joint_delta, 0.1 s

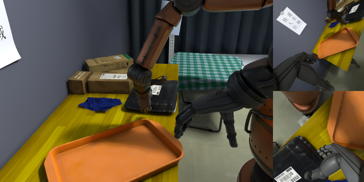R joints 28 75 0 72 -69 51 -32, 409 -446 86, -46 -79 -40, 20 35 -91, 66, tips 13 0 105, 18 78 105, 3 78 106, -10 80 102. L joints 12 38 13 118 -57 -1 4, 478 91 297, -1 -1 -100, -72 70 0, 81, tips 13 10 103, 18 -89 104, 3 -89 105, -11 -90 102. Torso joints 151. Camera 705 406 580, -24 -86 -45, -96 28 -3

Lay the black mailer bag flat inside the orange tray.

R503539498468475503507499t500500500i500500500m500500500r500500500 L500501499500500499500500
